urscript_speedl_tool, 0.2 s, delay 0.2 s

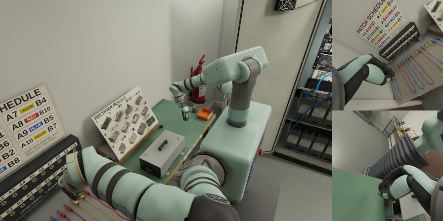R 93 842 1126, 0 100 0, 44 0 -90, 20, tips 13 22 104, 20 55 105, 6 55 105. L -273 532 358, 0 100 0, 93 0 -38, 0, tips 12 -35 104, 20 -41 105, 5 -42 105. Base. Camera 995, -2 57 82, 100 4 0

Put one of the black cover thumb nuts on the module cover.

speedl(in_tool([-0.117, 0.064, -0.001, 0.02, 0.00, -1.40]), a=5) # right
rq_move(239) # right
set_thumb([0.000, 0.000, 0.000]) # right
set_index([0.000, 0.000, 0.000]) # right
set_middle([0.000, 0.000, 0.000]) # right
speedl(in_tool([0.000, 0.000, 0.000, 0.00, 0.00, 0.00]), a=5) # left
rq_move(255) # left
set_thumb([0.000, 0.000, 0.000]) # left
set_index([0.000, 0.000, 0.000]) # left
set_middle([0.000, 0.000, 0.000]) # left
set_base([0.000, 0.000, 0.00])
